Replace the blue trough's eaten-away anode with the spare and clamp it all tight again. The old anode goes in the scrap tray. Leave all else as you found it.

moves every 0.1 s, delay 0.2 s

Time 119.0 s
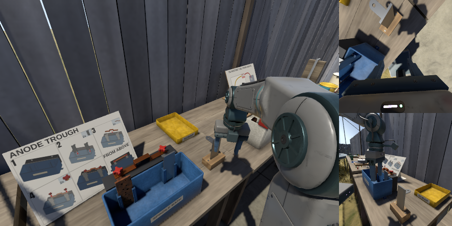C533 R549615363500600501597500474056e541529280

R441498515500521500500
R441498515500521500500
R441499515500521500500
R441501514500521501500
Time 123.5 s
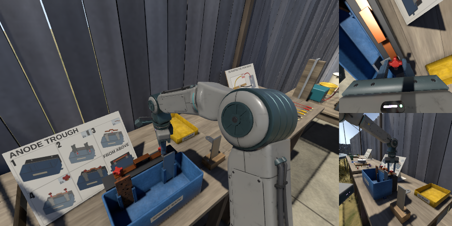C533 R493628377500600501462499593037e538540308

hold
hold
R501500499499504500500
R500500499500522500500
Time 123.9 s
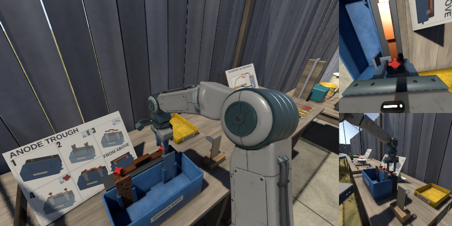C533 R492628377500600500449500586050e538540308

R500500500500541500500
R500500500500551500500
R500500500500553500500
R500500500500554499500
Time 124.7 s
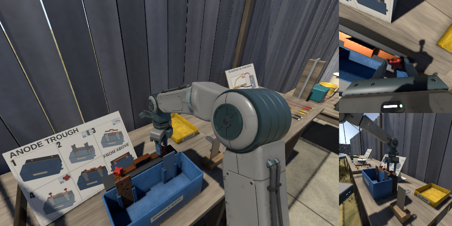C533 R493628377500600500557500582050e532538305

R500500500500553499500
R500500500501554499500
R500499500501554499500
R500500500500554500500
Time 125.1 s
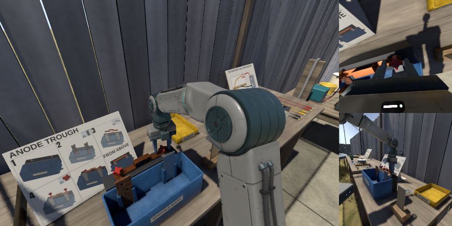C533 R492628377500600499598500521050e528538303

R500500500500553500500
R500500500500553500500
R500500500500551499500
R500500500500539500500
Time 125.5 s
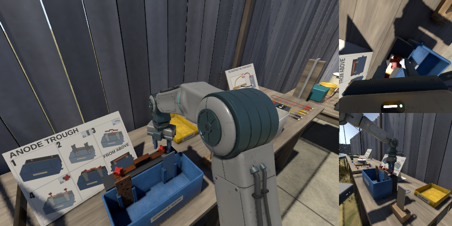C533 R493628377500600500585500448050e525538302

R500500500500524500500
R501499499500510500500
R501500500500503500500
hold
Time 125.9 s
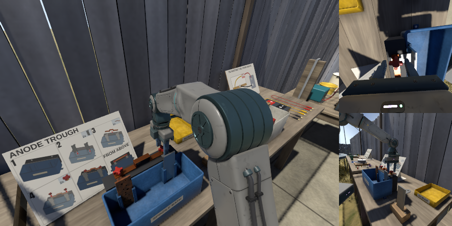C533 R492628377500600500551500414050e523538301

R500500500500500500460
R500500500500500500460
R500500500500500500462
hold
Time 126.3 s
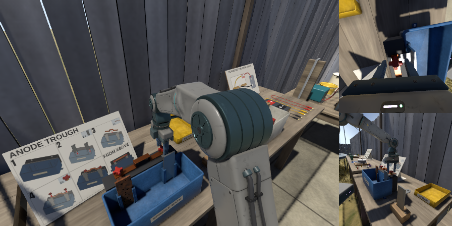C533 R493628377500600500550500414037e523538301

R500500500500496500500
R500500500500477500500
R500500500500457500500
R500500500500445500500
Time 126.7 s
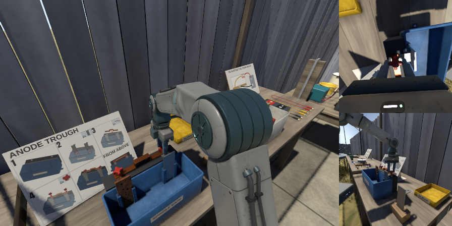C533 R493628377500600500560500420037e524538301

R500500500500443501500
R500500500500443501500
R500500500500443501500
R499500500499443501500
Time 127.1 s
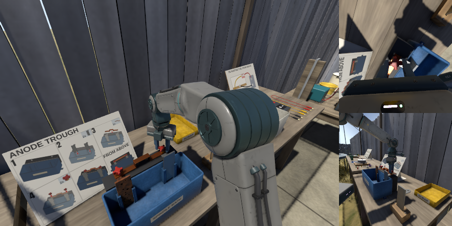C533 R493628377501600500599499486037e527538303

R499500500499443501500
R499500500499442501500
R499500500499442501500e514502506
R499500500499443501500
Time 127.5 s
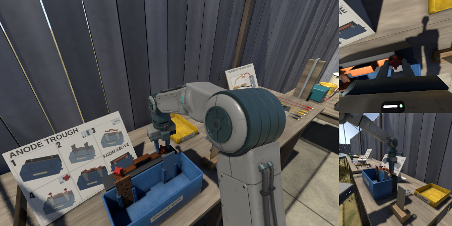C533 R493628377501600501578499562037e530538304

R499500500498443501500
R499500500498443501500
R499500500498443501500
R499500500498443501500
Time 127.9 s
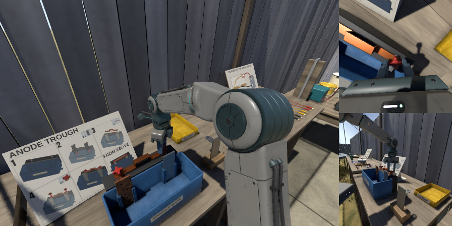C533 R493628377501600501509499600037e535539306

R499500500498442501500
R499500500498442501500
R499499500499443500500
R499499500499443500500
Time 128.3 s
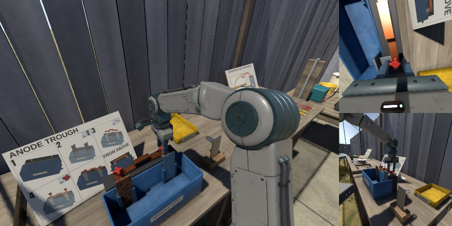C533 R493628377500600501434499575037e540540309

R499499500499443500500
R499499500499443500500
R499499500499446500500
R499499500499465500500
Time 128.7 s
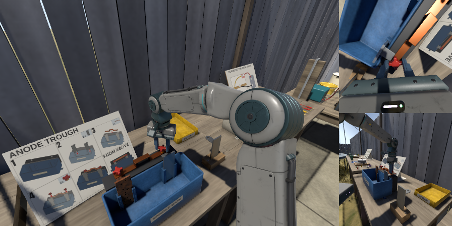C533 R493628377500600500400500505037e545542312

R499499500500486500500
hold
hold
R499499500500500500513
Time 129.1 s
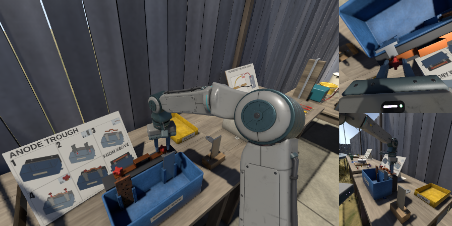C533 R493628377500600500403500474037e547543313

hold
hold
hold
R501498500
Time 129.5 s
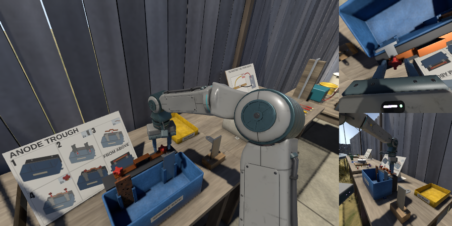C533 R492627377500600500404500474050e547543313

R500487499500503500500
R498476498500508500504
R491478494500526500500
R485490489500545500500
R481498487500555500500
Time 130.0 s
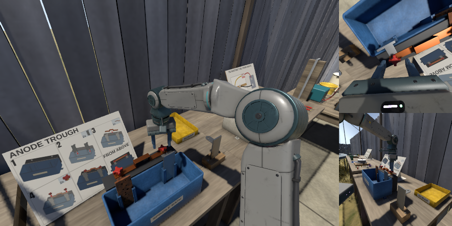C533 R491620376500600500401500489054e545541310

R482500486500557499500
R482500487500558499500
R481500487500558500500
R481500487500558500500
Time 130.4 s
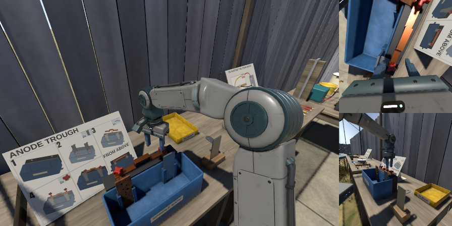C533 R484620371500600500423500563054e537538305

R482500487500558500500
R482500487500557499500
R482500486500557499500
R482500487500558500500
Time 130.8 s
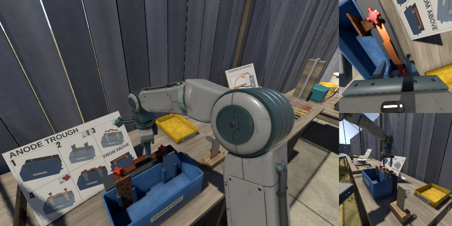C533 R476620365500600500493500600054e531537301

R482500487500558500500
R481500487500558500500
R481500487500557499500
R481500487500558499500
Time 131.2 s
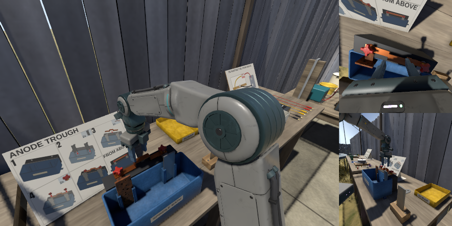C533 R468620360500600500568500574054e525536298

R482500487501558500500
R482500487501558500500
R482499486500557500500
R481500487500557500500
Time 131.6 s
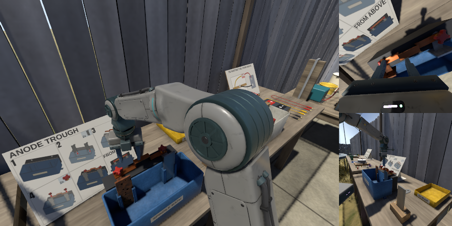C533 R461620355500600500600500501054e520536295

R482500487500556500500
R484502489500549499500
R488503491500539499500
R493503495500523500500
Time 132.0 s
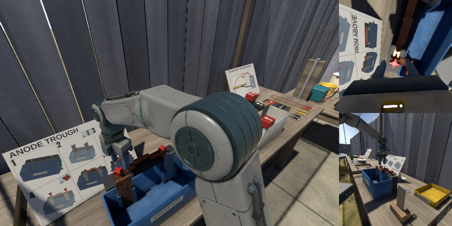C533 R454620350500600500573500432054e515536292

hold
R501500500
R501501500500500500500
R500500500
